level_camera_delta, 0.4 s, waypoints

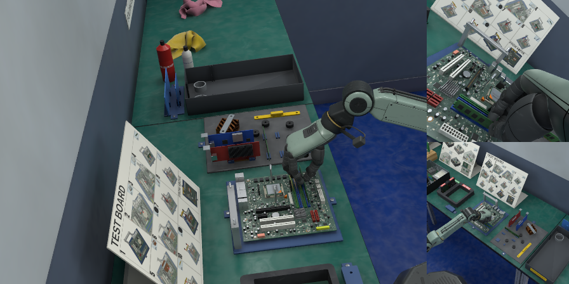R 121 946 1044, -6 100 2, -100 -6 0, 0, tips 19 48 148, 29 64 150, 8 65 149, -14 52 68. Base. Camera 991, -8 61 79, 99 12 0

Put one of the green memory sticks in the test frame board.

R500500500500500500506t500495500i499506500m500506500r500500500 B500500500
